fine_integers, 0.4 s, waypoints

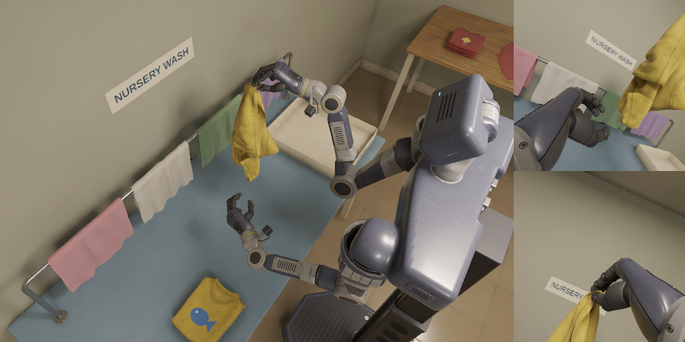R 603 -94 1491, 81 31 -49, 52 -1 85, 0, tips 14 36 125, 23 47 125, 6 49 126, -10 43 56, -22 42 51. L 539 54 1086, 40 -88 -24, -88 -30 -36, 30, tips 15 -24 124, 24 -69 125, 6 -69 125, -10 -40 66, -21 -39 60. Base. Camera 89 646 2218, 34 -51 -79, -81 -59 3
60292,-9409,149144,15192,18020,12016,0,1433,3645,12483,2302,4735,12468,557,4897,12631,-999,4293,5594,-2172,4152,5100,53875,5433,108615,15708,-14927,15704,2962,1510,-2434,12447,2363,-6878,12539,619,-6912,12515,-972,-4009,6604,-2128,-3926,5961,0,0,0

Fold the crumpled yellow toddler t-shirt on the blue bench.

60396,-9493,149114,15197,18016,12010,0,1697,5678,11710,2054,3922,12108,515,3810,11996,-1028,4246,5618,-2134,4151,5100,52190,4405,110757,15282,-15896,18638,2988,1513,-2472,12447,2343,-6946,12522,620,-6896,12509,-979,-4030,6552,-2106,-3931,5929,-12,-10,0
